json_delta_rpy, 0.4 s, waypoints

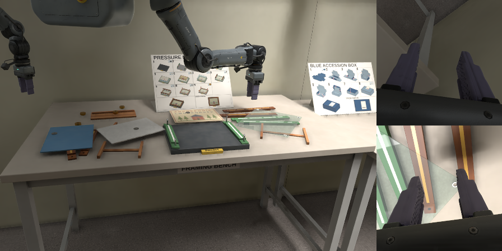R 522 -536 97, 0 0 -100, 84 53 0, 44. L 140 501 97, 0 0 -100, 25 97 0, 50. Base. Camera -907 -697 485, 88 30 -37, 33 -94 3

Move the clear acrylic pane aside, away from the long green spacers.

{"right": {"position": {"x": -1.4, "y": -1.2, "z": -0.1}, "rotation": {"roll": 0.0, "pitch": -0.1, "yaw": 0.0}}, "left": {"position": {"x": -1.0, "y": -0.9, "z": -0.4}, "rotation": {"roll": 0.0, "pitch": 0.1, "yaw": 0.0}}, "base": {"forward": 13.9, "left": 7.5, "turn_left": 2.7}}
